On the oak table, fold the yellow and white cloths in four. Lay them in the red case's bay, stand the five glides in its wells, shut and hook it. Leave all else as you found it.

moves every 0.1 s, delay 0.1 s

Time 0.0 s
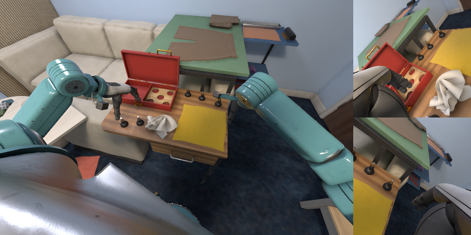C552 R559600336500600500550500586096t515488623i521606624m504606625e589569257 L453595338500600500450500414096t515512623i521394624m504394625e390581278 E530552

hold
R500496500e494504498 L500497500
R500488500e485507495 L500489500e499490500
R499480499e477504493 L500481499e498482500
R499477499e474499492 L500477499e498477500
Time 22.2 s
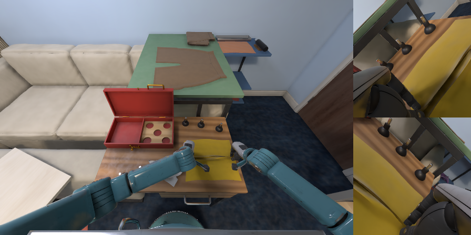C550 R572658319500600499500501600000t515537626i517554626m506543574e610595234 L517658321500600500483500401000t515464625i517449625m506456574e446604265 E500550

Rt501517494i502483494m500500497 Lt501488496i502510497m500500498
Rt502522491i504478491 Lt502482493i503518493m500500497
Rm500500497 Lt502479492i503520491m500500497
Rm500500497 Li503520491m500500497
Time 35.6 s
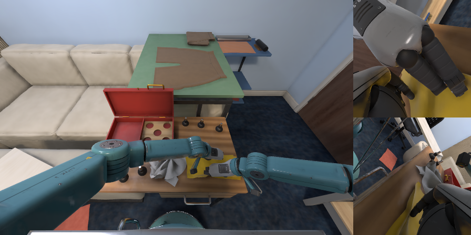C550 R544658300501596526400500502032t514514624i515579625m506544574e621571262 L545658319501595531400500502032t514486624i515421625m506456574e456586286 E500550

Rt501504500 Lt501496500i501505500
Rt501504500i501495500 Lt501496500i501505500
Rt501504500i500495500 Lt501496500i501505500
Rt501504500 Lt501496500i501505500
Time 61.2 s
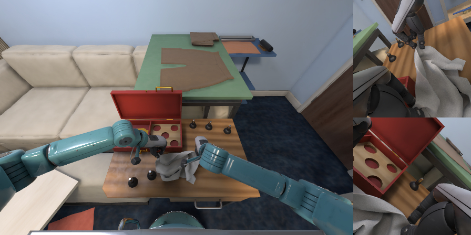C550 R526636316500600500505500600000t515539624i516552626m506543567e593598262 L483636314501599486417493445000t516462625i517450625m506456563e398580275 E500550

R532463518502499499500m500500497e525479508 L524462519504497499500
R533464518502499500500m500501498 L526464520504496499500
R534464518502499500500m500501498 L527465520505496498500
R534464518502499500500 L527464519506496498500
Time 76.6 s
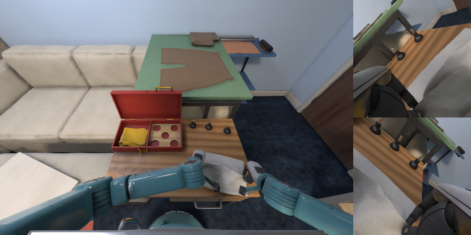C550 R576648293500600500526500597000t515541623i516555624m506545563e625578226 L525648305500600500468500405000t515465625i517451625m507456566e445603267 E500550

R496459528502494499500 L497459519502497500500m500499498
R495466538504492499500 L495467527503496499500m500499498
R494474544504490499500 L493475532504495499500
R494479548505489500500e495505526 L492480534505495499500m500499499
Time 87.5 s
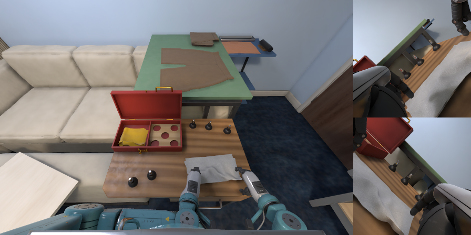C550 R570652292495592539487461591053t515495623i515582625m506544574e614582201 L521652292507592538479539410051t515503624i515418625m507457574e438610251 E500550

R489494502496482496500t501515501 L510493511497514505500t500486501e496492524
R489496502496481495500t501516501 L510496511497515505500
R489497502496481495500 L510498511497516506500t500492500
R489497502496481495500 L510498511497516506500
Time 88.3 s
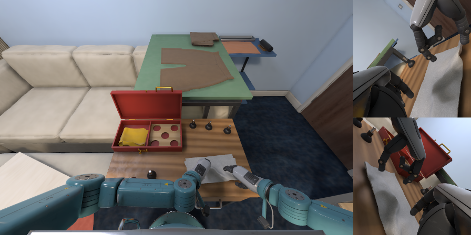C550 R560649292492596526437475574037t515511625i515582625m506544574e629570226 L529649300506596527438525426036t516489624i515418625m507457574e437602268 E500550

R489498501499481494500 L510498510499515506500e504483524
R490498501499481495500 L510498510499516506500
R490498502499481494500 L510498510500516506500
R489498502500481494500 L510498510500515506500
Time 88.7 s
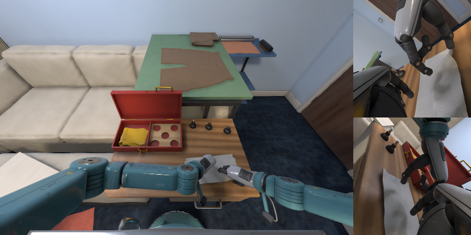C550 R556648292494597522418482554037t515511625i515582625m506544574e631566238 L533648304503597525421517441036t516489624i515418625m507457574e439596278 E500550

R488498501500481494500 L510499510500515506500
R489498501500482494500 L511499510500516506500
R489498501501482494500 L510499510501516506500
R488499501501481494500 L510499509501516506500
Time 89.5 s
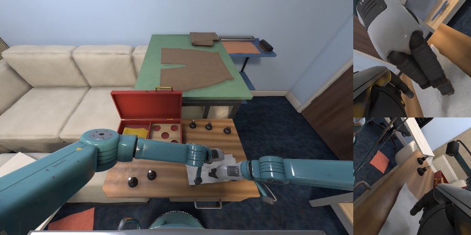C550 R547648293498597524400497505037t515511625i515582625m506544574e627559261 L541648313498596529402503482036t516489624i515418625m507457574e449581291 E500550

R495517500502491497500 L505516504501508502500e509508493
R497516500501495499500 L502516502501504501500e506511491
R499509500 L501510501e503507494
R500502500500499500500 Le501502498
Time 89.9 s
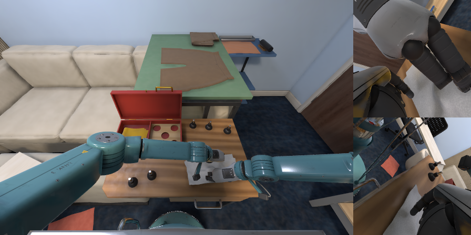C550 R545654293498596526400500492037t515511625i515582625m506544574e622561268 L543654314497595531400500492036t516489624i515418625m507457574e453582289 E500550

hold
R499500500
R499501500
R500506500500501500500 L499505500500501500500
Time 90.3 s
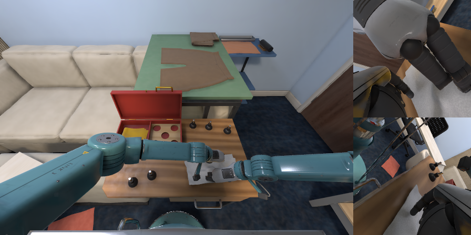C550 R545654293498596526400501492037t515511625i515582625m506544574e622561269 L543654314497595531400500492036t516489624i515418625m507457574e454583289 E500550

R500511501499501500500 L499510499e501508493
R500512501 L500511499e501510491
R500509500t500503500i500495500 L501509499499500499500e502509492
R500505499t501510499i501489499m500500497 Le501505496
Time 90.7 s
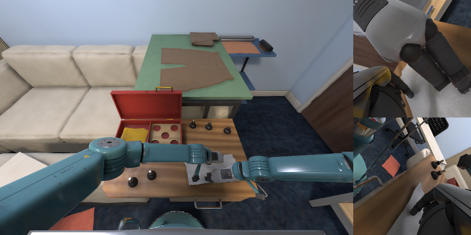C550 R545658294498597525400500493037t515511625i515582625m506544574e620563270 L543658314498595531400500493036t516489624i515418625m507457574e454585287 E500550

Rt501517498i501483498 L500503500
Rt502514499i502486499m500500497 Li501500500
Rt501509499i501491499m500500497
Rm500500497 Li501499500
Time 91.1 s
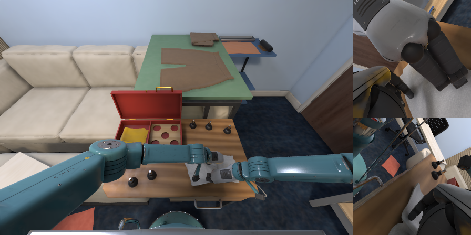C550 R545658294498597526400500492018t515523623i516569624m506544571e620563270 L544658314498595531400501493037t515490624i515418625m507457574e454586286 E500550

Rt501501500i500498500m500500497 Lt501498500
Rt501499501i500499501m500500497 Lt501498501
Rt501503500i500495500 Lt500494500i500505500
Rt501510498i501489498
Rt502516496i502484495m500501498 Lt500495500e499505496
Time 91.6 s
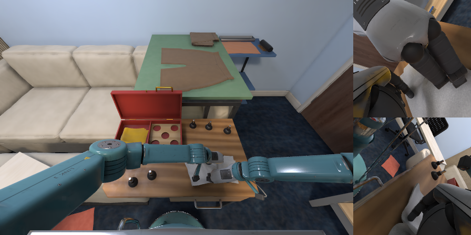C550 R544658294498597526400500492016t514524624i516567625m506544567e620563270 L544658314498595531400501493036t515489624i515418625m507457574e454586286 E500550

Rt502515497i502485496m500501498 Lt501496500i501505500
Rt502511498i502490497m500501497 Lt501496500i501505500
Rt502507499i501494499
Rt502508498i501493498 Lt501496500i500504500
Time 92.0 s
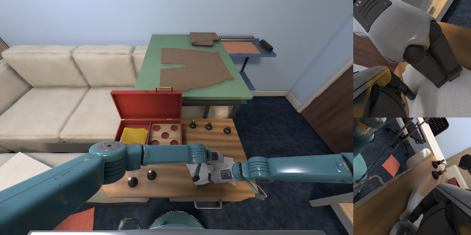C550 R545658294499597526400500493000t515537621i517554622m506545565e620563270 L544658314499595531400501493029t514485624i515424625m507457574e454587285 E500550

Rt502509498i501492498m500500499 Lt501496500i500504500
Ri501491497 Lt501496500i500504500
Rt501510497 Lt501496500i500504500
Rt502511497i502490497 Lt501496500i500504500
Ri502490497 Lt501496500i500505500
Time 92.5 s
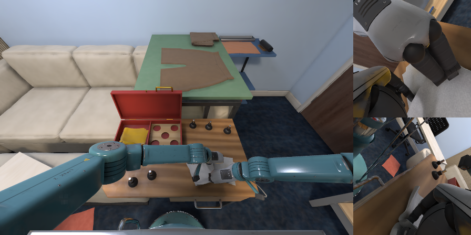C550 R545658294499597526400501492000t515538622i517554622m506545563e620563270 L544658314499595531400501493024t514481624i515427625m507457574e454587285 E500550

Lt501495500
Rt502512496i501488496 Li501505500
Rt502513496 Lt501495500i501505500
Lt501495500i501505500
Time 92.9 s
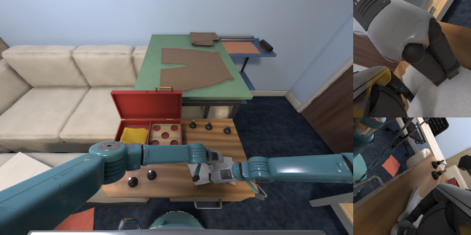C550 R545658294498597526400500493000t515537623i517553623m506545563e620563270 L544658314499595531400501493019t514478624i515431625m507457574e454587285 E500550

Rt502514495i502488495 Li500505500
Rt502515495 L498504500500500501500t500495500i500506500
Ri502487495 Lt500495500i500506500
Lt501495500i501507500
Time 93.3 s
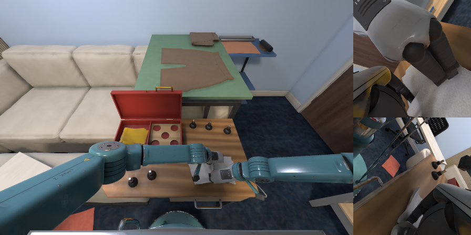C550 R545658294498597526400500492000t514537623i517553624m506545563e620563270 L544658314499595531400501493013t515474624i515435626m507457574e454587285 E500550

Lt501495500i501508500
Lt500495500i501508499
Lt500495500i501509499
Lt500495500i501509499
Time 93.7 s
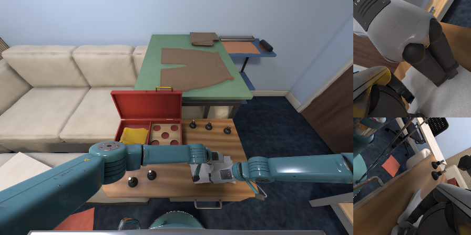C550 R545658294498597526400500492000t514537623i517552624m506545563e620563270 L544658314499595531400501493005t515468625i515440627m507457574e454587285 E500550

Lt500495500
Lt500495500i501508498
Lt500494500i501508498
Lt501493499i501503499
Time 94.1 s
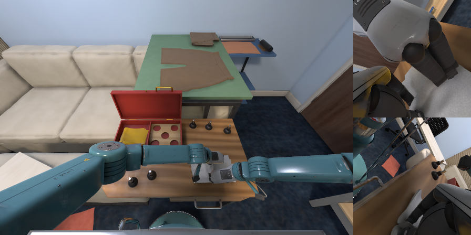C550 R545658294498597526400500492000t514537623i517552624m506545563e620563270 L544658314499595531400501493000t515464625i516446626m507457574e454587285 E500550

Lt501494498i501506498
L498504501t502487495i503514495m500500498
Lt502480493i503521492m500500497e500504496
Lt503477492i504521491m500500497
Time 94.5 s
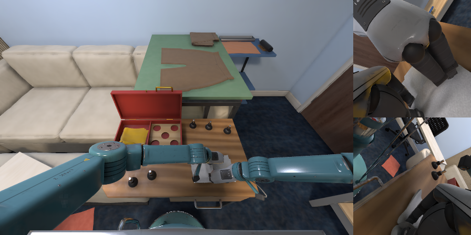C550 R545658294498597526400500492000t514537623i517552624m506545563e620563270 L544658314499595531400501493000t515464625i517448626m507457573e454587285 E500550

Li503521491m500500497
L498504500m500500497
Lm500500497
Lm500500497
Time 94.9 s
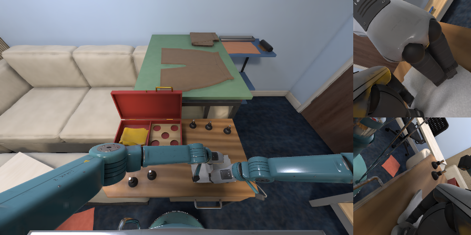C550 R545658294498597526400500492000t514537623i517552624m506545563e620563270 L544658314499595531400501493000t514463625i516448626m507457569e454588284 E500550

Lm500500497
R501501501 L499502501m500500497
R500491501 L499492501m500500497
R499478502i503486494 L499478502500501500500m500499498
R497463505500501500500t502513496i502489496 L499462505m500499498
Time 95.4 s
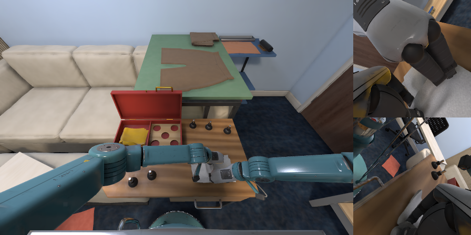C550 R544657294499597525400500492000t514537623i517552624m506545563e621562270 L543657314498595531400500493000t514463625i516448626m507457565e453588285 E500550

R496453508t502508498i501494498e508471502 L497453507500501500500m500499499
R493447512500502500500t501507498i499495498e506468504 L494448511500502500500m500499499
R490446515500503500500t502509497i501492497e504470505 L492447514
R487448518500503500500t502511496i502491496 L489448518499503501500
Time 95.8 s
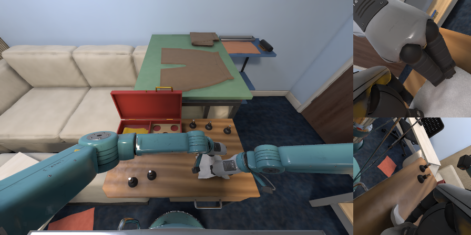C550 R543639297499597526400500494000t514537624i517553624m506545563e624552270 L542639317499595531400501495000t514463625i516448626m507456563e448580291 E500550

R484451521500503501500t502513496i502489496 L486451521499503501500
R477459527500503502500t502511496i501491496 L478458527500503501500
R469468532500502502500t501506498i500495498 L470468531500502502500
R462480535500501503500 L463480535
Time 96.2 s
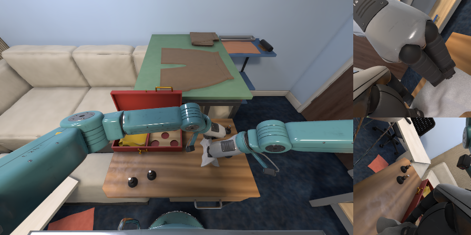C550 R536618306499597526400499499000t514537624i517553624m506545563e622542275 L536618326500595531400500499000t514463625i516448626m507455563e441569299 E500550

R460490536500500504500 L461490536500500502500
R464496532500500504500t502508498i501494498e468498530 L464496532e478488502
R471497526500500503500t502510497i501492497 L470498526500500502500
R483498515t502511496i501490496 L482499515
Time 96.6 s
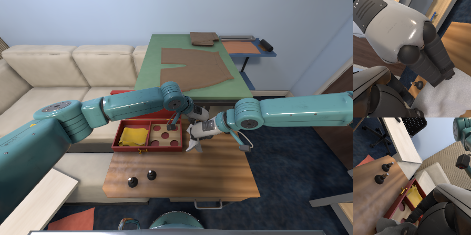C550 R520613320495597525400495499000t514537624i517553624m506545563e610540288 L521612340498595531400497500000t514463625i516448626m507455563e432562300 E500550

R494500505t502506498i501495498
hold
L500500500
hold
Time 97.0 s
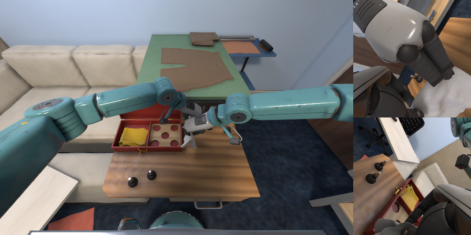C550 R516612324494597525400494500000t514537624i517553624m506545563e605540292 L516612343496595531400496500000t514463625i516448626m507455563e429561301 E500550

hold
hold
hold
hold
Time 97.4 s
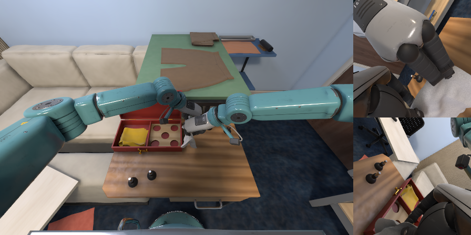C550 R516612323494597525400493500000t515537624i517553624m506545563e606540291 L516612344496595531400496500000t514463625i516448626m507455563e429561301 E500550

hold
hold
hold
hold
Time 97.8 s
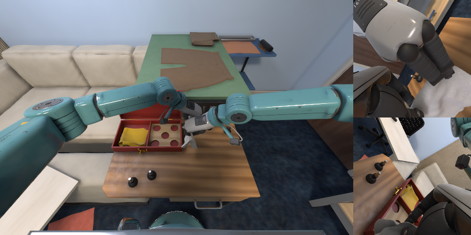C550 R516612323494597525400493500000t515537624i517553624m506545563e606540291 L516612344496595531400496500000t514463625i516448626m507455563e429561301 E500550

hold
hold
hold
hold
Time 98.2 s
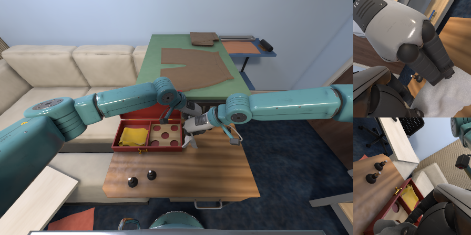C550 R516612323494597525400493500000t515537624i517553624m506545563e606540291 L516612344496595531400496500000t514463625i516448626m507455563e429561301 E500550

hold
hold
hold
hold
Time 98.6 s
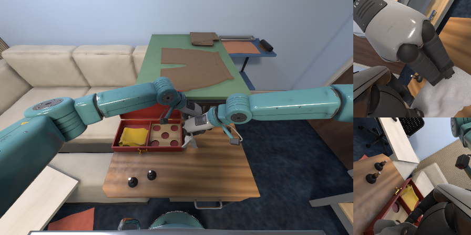C550 R516612323494597525400493500000t515537624i517553624m506545563e606540291 L516612344496595531400496500000t514463625i516448626m507455563e429561301 E500550

hold
hold
hold
hold
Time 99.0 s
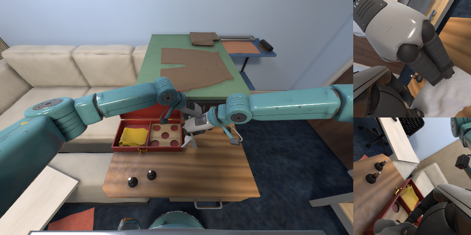C550 R516612323494597525400493500000t515537624i517553624m506545563e606540291 L516612344496595531400496500000t514463625i516448626m507455563e429561301 E500550

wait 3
B500504500
B501516501
B501531502
B502542503
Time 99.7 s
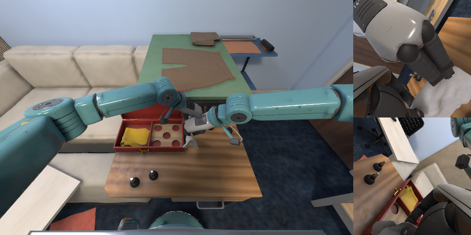C550 R515612324493596525400493500000t515537624i517553624m506545563e606540291 L515612343496595531400496500000t514463625i516448626m507455563e430561301 E500550

B502546503
B502540503
B501526502
hold
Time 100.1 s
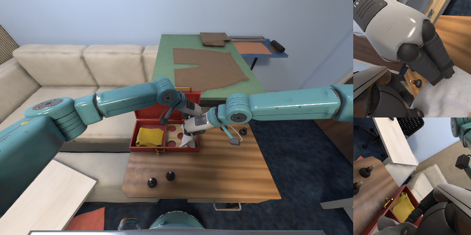C550 R516612323494597525400494500000t515537624i517553624m506545563e608540291 L516612344497595531400496500000t514463625i516448626m507455563e432561301 E500550

hold
hold
hold
hold
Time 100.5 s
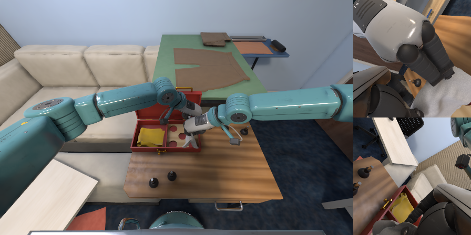C550 R516612324494596525400493500000t515537624i517553624m506545563e605540291 L516612343496595531400496500000t514463625i516448626m507455563e429561301 E500550

hold
L501500500
hold
hold
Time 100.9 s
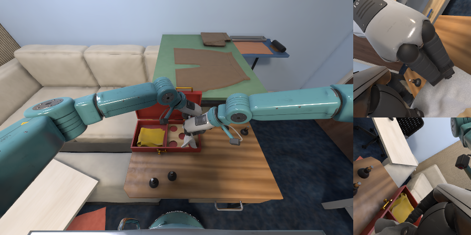C550 R516612323494597525400493500000t515537624i517553624m506545563e605540291 L516612343496595531400496500000t514463625i516448626m507455563e429561301 E500550

hold
hold
hold
hold
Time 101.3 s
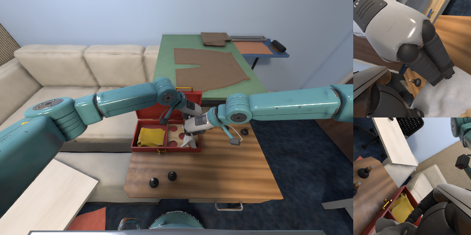C550 R516612323494597525400493500000t515537624i517553624m506545563e606540291 L516612344496595531400496500000t514463625i516448626m507455563e429561301 E500550

hold
hold
hold
hold
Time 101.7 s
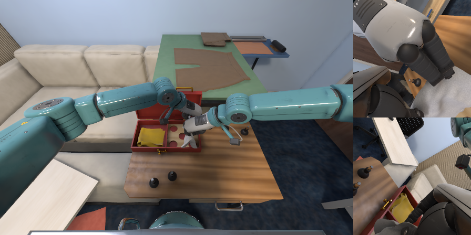C550 R516612323494597525400493500000t515537624i517553624m506545563e606540291 L516612343496595531400496500000t514463625i516448626m507455563e429561301 E500550

hold
hold
hold
hold
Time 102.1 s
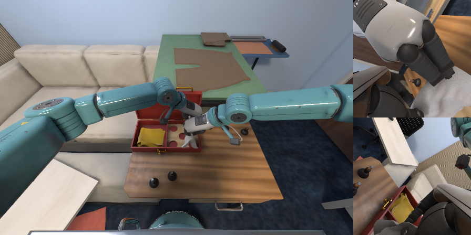C550 R516612323494597525400493500000t515537624i517553624m506545563e606540291 L516612343496595531400496500000t514463625i516448626m507455563e429561301 E500550

hold
hold
hold
hold
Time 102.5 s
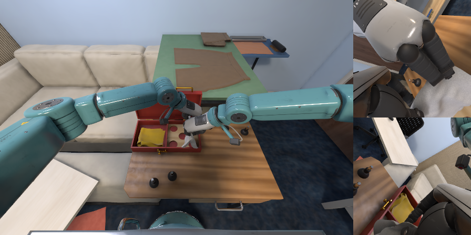C550 R516612323494597525400493500000t515537624i517553624m506545563e606540291 L516612344496595531400496500000t514463625i516448626m507455563e429561301 E500550

hold
hold
hold
hold
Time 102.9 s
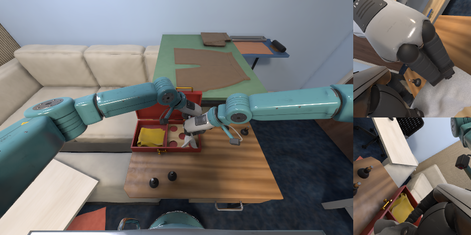C550 R516612323494597525400493500000t515537624i517553624m506545563e606540291 L516612344496595531400496500000t514463625i516448626m507455563e429561301 E500550

hold
hold
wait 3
R491506508 L491506508
R482512517500500501500 L481512518
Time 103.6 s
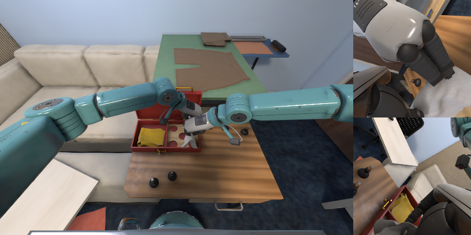C550 R516612323494597525400493500000t515537624i517553624m506545563e606540291 L516612344496595531400496500000t514463625i516448626m507455563e429561301 E500550

R472517526500501502500 L472518526500500501500
R467519530501501503500 L468520530
R463520527t501508498i500494498 L463521527500501501500
R458520522t502509497i501492497e456517515 L458520522
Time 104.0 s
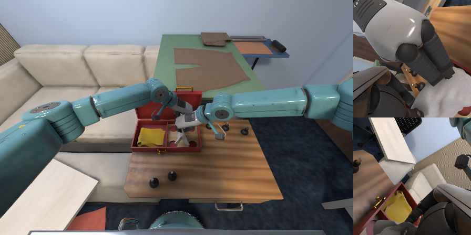C550 R506619333492596525400491500000t515537624i517553624m506545563e594545298 L506619353495595531400495500000t514463625i516448626m507455563e427563299 E500550

R453517514501501501500t502511496i501490496e453515513 L453517513
R450515506t502513496i502488496e453514509 L450515506
R452518502501500501500t502515495i502487495e454517504 L451519501
R455525500500500502500t503516494i503485494e455523500 L455525500500500501500
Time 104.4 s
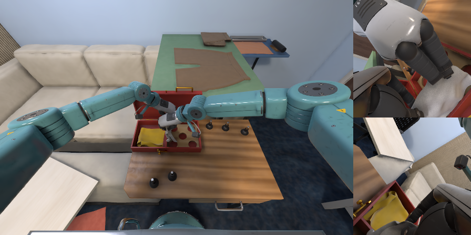C550 R487626339491596526401490501000t514538624i517553624m506545563e575552303 L487626359495595531400495501000t514463625i516448626m507455563e418566296 E500550

R460530501t503518493i503485493e458527495 L460529500
R465531501501500502500e461529490 L465530501
R470528501501500502500e465530486 L470528501500500501500
R473525500t502517494i500485493e469532483 L474525500
